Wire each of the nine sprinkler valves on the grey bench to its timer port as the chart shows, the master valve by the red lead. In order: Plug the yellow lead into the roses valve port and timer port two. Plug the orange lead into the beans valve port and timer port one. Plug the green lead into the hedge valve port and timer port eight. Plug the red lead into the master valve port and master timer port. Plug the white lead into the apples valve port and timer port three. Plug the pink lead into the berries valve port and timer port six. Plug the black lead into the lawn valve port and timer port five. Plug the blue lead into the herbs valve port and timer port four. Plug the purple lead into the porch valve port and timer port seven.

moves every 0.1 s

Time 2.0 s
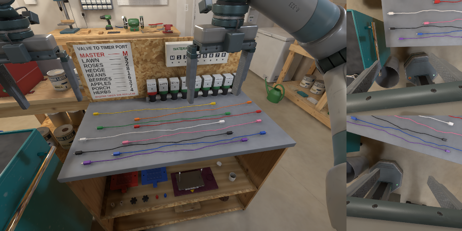C538 R532559341500600500595500531128e607530340 L417565341500600500595500531128e369522275 E483538

R500499499 L500499499
B501498500
B505491498
B511482496
B517473495
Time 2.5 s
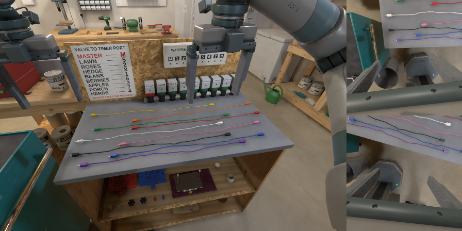C538 R532558341500600500595500531128e607530341 L417565342500600500595499531128e369522275 E483538

B522465493
B527457491
B531450490
B534445490
B536442489
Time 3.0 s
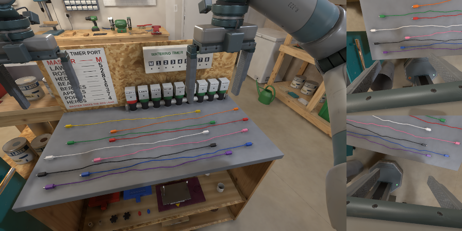C538 R532559341500600500595500531128e605530338 L417565342500600500595500531128e367522272 E483538

B537440488
B538439487
L501499498 B537439487
B536440488
B534444489
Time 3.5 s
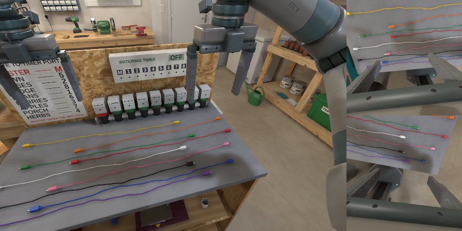C539 R532559340500600500595500531128e604530338 L417565341500600500595500531128e367522271 E483538

B532449490
B528455491
B524462492
B519470494
B514479496
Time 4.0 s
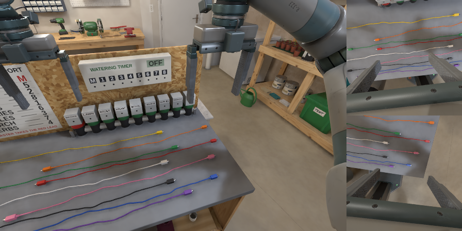C539 R532559340500600500595500531128e605530339 L417565341500600500595500531128e367521273 E483538

B507488498
hold
hold
hold
hold
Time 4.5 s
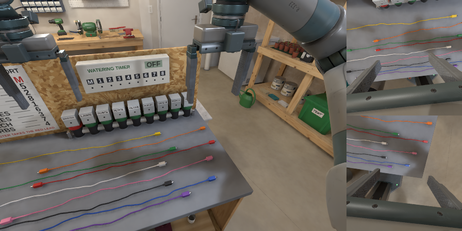C538 R532558341500600500595500531128e608530341 L417565341500600500595500531128e369522275 E483538

hold
hold
hold
hold
hold
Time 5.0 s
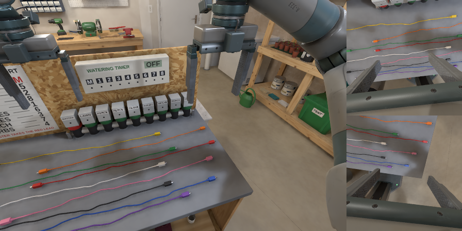C538 R532559341500600500595500531128e607530340 L417565341500600500595500531128e369522275 E483538

hold
hold
hold
R500495499e499497501 L500495499e501497502
R500488498e499490501 L500488498e501490502
R500478498e499481501 L500478498e501481502
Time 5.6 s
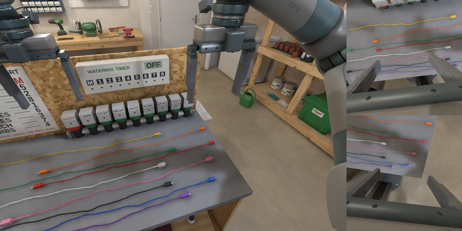C539 R532558341500600500595500531128e607531340 L417565341500600500595500531128e369522275 E483538

R500470498e498474501 L500470498e502474502
R500465498e497471501 L500465498e503470502
R500468498e497472501 L500467499e503472502
R500472499e498475501 L500472499e502475502
R500475499e499477501 L500475499e501477503
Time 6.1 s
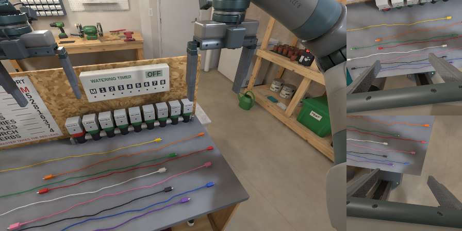C538 R532557341500600500595500531128e607530340 L417563341500600500595500531128e370522275 E483538

R500473499e499475501 L501474499e501475502
R500474499e499476501 L501475499e501475502
R500480498e500479501 L500480498e500479502
L500489498e500487502
Le500496502
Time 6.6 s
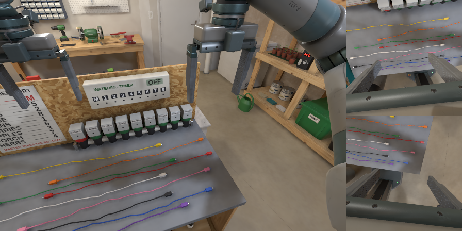C538 R532558341500600500595500531128e607530341 L417565341500600500595500531128e369522275 E483538

hold
hold
hold
hold
E501500
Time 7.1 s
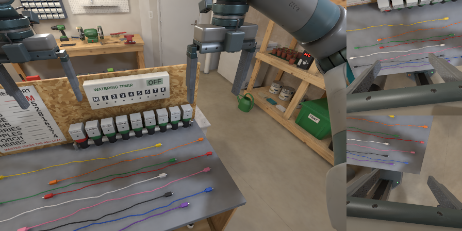C538 R532558340500600500595500531128e607530340 L417565341500600500595500531128e369521275 E483538

E514504
E539511
E567518
E581522
E572520
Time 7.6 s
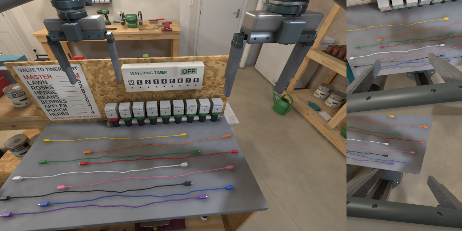C542 R560557331500600500600500506128e633528312 L449563360500600500600500506128e386520308 E497542

hold
hold
hold
hold
hold
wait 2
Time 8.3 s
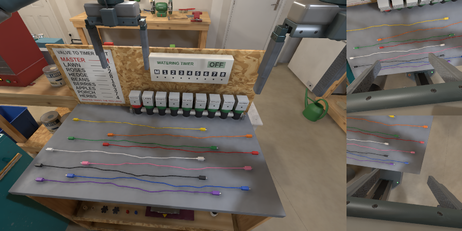C544 R572556324500600500600500494128e642527297 L465562366500600500600500495128e396519322 E504544

R497509505502505500495e500499500 L491507502501496500496e493496495
R494519512503510500487e501497498 L481516506503492500489e485498491
R491532520505515499500e501493497 L468526511505487500500e475505487
R488538525506518499493e498492499 L460534514506484500492
R487543528507520498500e495498505 L454539516507481500500
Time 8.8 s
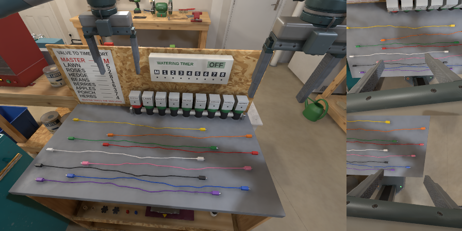C544 R570565330501600504598500480108e642525296 L457570370499600504600500506109e389520318 E504544

R486545529507521498492e491505512 L451542517507480501492
R486546530507522498500 L450543518507479501500
R487546530508522498492 L450543519507479502492
R487546530508522497500 L450544518507479502500
R487546529507522496493 L450544518507479503492
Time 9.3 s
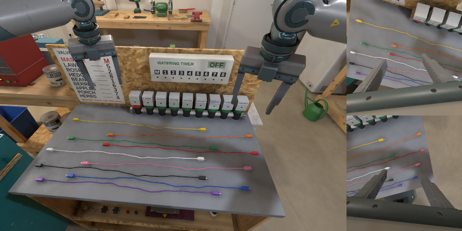C544 R564584342507599512587500451092e637529302 L437588377495599513594500535093e377530312 E504544

R487546529507522496500 L450544518507478503500
R487546529506522496492 L450543519507478504492e486520492
R487547530506522495500 L450544519507478505500e489520494
R487546530506521495492 L451543518507479505492e492518496
R488546530506521495500 L450544518506479505500e494519497
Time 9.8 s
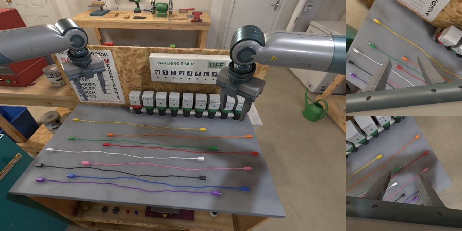C544 R559603355518597516568499426069e626537314 L416607385485597518578500562069e371539308 E504544

R488546530506521495492 L450544518506479505492
R488546529505522494500 L451543519506479506500
R488545530504522494493 L451543518506479506492
R488546529504522493500 L451543519505479507500
R488546530504522493492 L450543518505479507492
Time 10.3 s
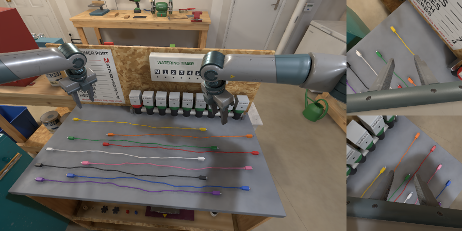C544 R554622368531594513542499409054e610547324 L395625393472594519556500583053e370547308 E504544

R488546529503521493500 L451543518504479507500e516523517
R488546530503521493492 L451543518504479507493
R488546529502521493500 L452542518504479507500
R488545530502522493494 L453542518503479508494
R488542529502521494500 L457538517503481507500
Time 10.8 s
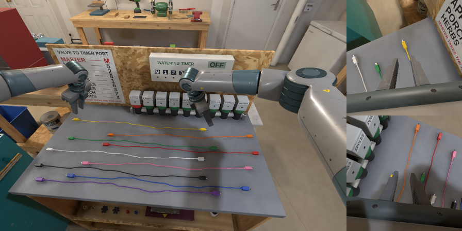C544 R548642380544590504512499401032e588561331 L374643400458590512528501596032e377557314 E504544

R489538526502518494500 L462534515502483507500
R492531520501514496500 L470526511502487505500
R494523514501509497500 L479519508501491504500
R497513508501505499500 L489510504
R499506503501502499497 L496504501501499501497
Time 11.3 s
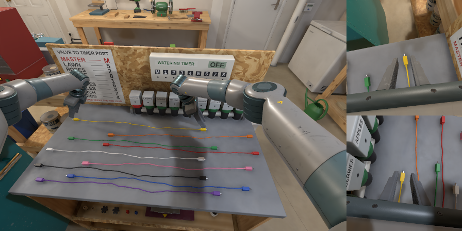C544 R544655388550587495491499400032e568571331 L362655405451587504510501599032e388567321 E504544

L500499499
hold
hold
hold
hold
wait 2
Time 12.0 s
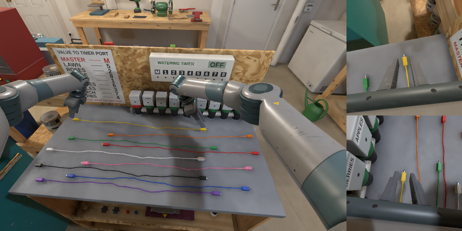C544 R544655389550586495491500400029e566572332 L362655405450587505511500599029e387568321 E504544

hold
R502498498 L502497497
R502497497 L502496497
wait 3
R501499499
hold
R501501499 L502500499
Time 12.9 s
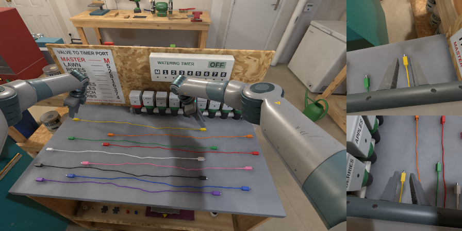C544 R545655389550586495491500400029e567571332 L362655405450587505511500599029e387567321 E504544

R501509499 L502507499500499500500e513505507
R501517499 L502516499
R501523499 L502522499
R502523499 L501523500
R501519499 L502518499
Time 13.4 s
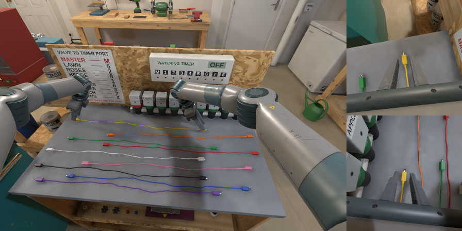C544 R545662389550586495491500400029e564575331 L362662405450587504510500600029e391571322 E504544

R501514499 L501512498
L501506498
R501502498 L501502498
R501500498
R501500498500501501471 L502498498500500500471
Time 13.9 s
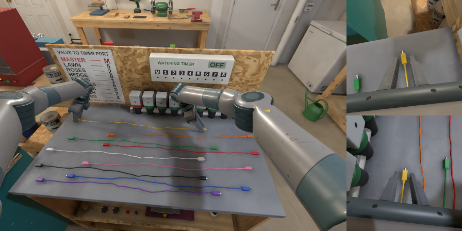C544 R545665389550586495491500400029e563578330 L362665405450587505510500600029e392573323 E504544

hold
L501498498
hold
hold
hold
R498489499 L504486498
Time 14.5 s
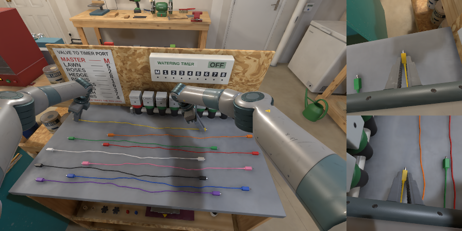C544 R545666389549587495490500400013e563578330 L362665405451587504510500600013e392573323 E504544

R496477498 L509474497
R493463495 L517459496500505500500
R493455489500499500500 L525453493500511500500
R494457486500493500500 L539454490500517500500e476467489
R496462485500487500500 L551461486500519500500e480470489
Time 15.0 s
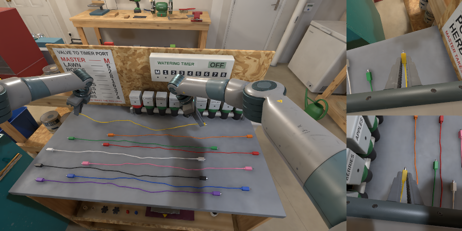C544 R542651387550587498494500400013e568570332 L371650404451587511522500597013e384563319 E504544

R497469485500481500500 L561472483500521500500e487476493
R498472486499479500500 L566480482499521500500
R498473486499479500500 L568485481499522500500
R497474486499479500500 L569486481499522500500
R497474487500479500500 L569487481500522499500e504491504
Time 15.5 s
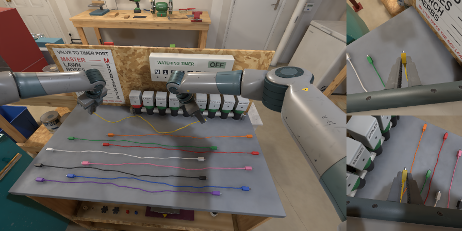C544 R540640381548587512524500403013e579560332 L398642397456586525551500586013e379555316 E504544

R496473488500478500500 L570487481500522499500
R495473490500478500500 L570487481500522500500
R493473492499478500500 L571487481499522500500
R492473495499479500500 L570488481499522500500
R490473497500479500500 L570487482499522500500e520493514
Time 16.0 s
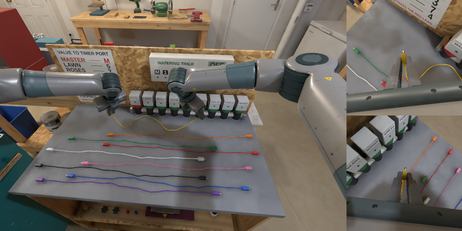C544 R537629378542587526553500415013e586551332 L426637391467587537575500566013e382552318 E504544

R490473500500479500500 L570487481500523500500e522491515
R489474502500478500500 L570487481500523500500e525490516
R488475504500478500500 L571487480500523499500e524492515
R487476506500478500500 L571488481500522499500e527494516
R486476508500479500500 L571487482500522499500e529492516
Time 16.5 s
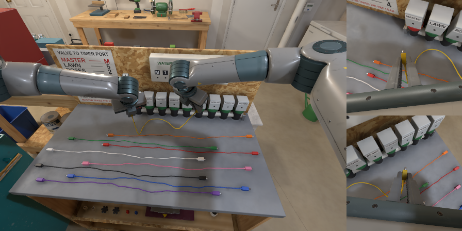C544 R532619380532587538576500435013e589543330 L455633384481586546592500539013e391549324 E504544

R485477510500479500500 L570488484500522500500
R485479511500478500500 L570492491500523500500
R485479512500478500500 L568498503499523500500
R485479512500478501500 L555508523499523500500e531507514
R484480512500478501500 L538518541500522500500e523511510
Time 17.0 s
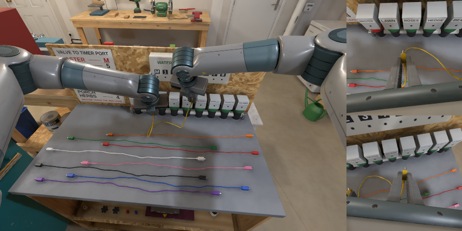C544 R525610385519587546592500462013e592537329 L481631385495587549600501508013e405547332 E504544

R484479512501478501500 L521523550501517499500
R484480512501478500500 L510523550501512499500
R485480511501480500500 L504518541
R487483509500482500500 L501513531
R492487506500488500500 L500507518
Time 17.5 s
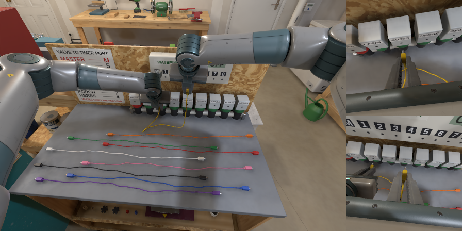C544 R519602390505587550599500490013e595533327 L486639403503587549600500494013e411552334 E504544

hold
R499497500
L499499500
hold
hold
hold
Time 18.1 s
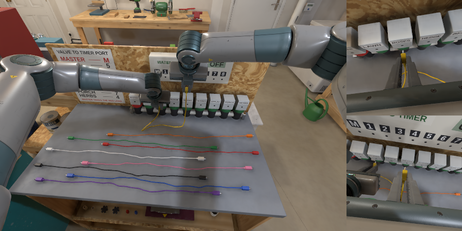C544 R518602391504587550600500493013e595533327 L485640404503587550600500494013e411554334 E504544

hold
L500500499
hold
hold
L500499504
L501499509
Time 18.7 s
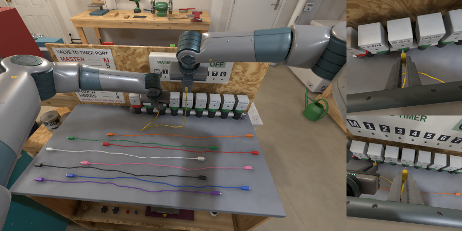C544 R518602391504587550600500493013e595533327 L485640405503587550600500494013e411554334 E504544

L501499511
L502499511e510499503
L501499510e509499503
L502499511
L501499511
